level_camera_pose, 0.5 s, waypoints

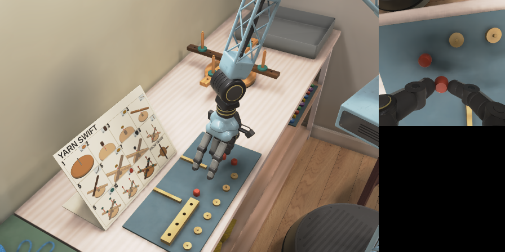R 107 943 950, 0 100 0, -65 0 -76, 17, tips 0 -22 175, 30 108 170, 0 18 178, -30 107 169. Base. Camera 1006, 0 65 76, 100 1 0
R527736487500600500435500424017t500500500i500500500m500500500r500500500 B500500500

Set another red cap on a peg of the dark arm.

R525719509500600500435500424002t500509497i500490505m500488495r500489506
